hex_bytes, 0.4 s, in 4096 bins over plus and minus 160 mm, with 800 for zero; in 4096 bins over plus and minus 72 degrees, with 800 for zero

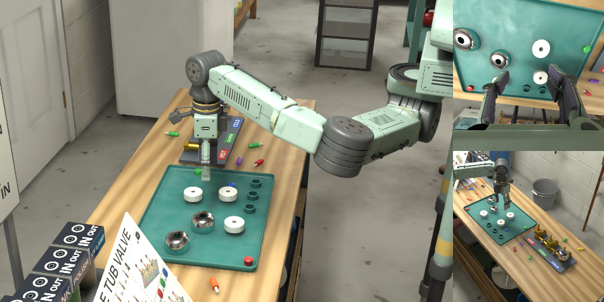R -37 746 1314, 0 100 1, 3 -1 100, 72. Camera 869, 1 47 88, 100 -1 0

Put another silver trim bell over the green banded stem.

82548A9A48028037DC660
